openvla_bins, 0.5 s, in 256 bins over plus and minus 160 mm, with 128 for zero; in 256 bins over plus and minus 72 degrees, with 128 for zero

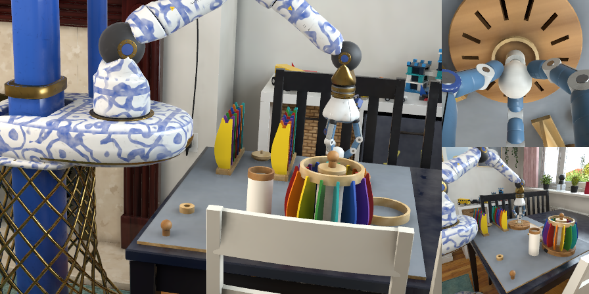R 301 14 1869, -4 95 30, 38 29 -88, 29, tips 0 -22 147, 19 11 146, -20 12 146. Base. Camera 640, 4 -95 -29

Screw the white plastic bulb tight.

127 128 128 124 224 159 26 128 128 128 128 128 128 128 128 128 128 128 128
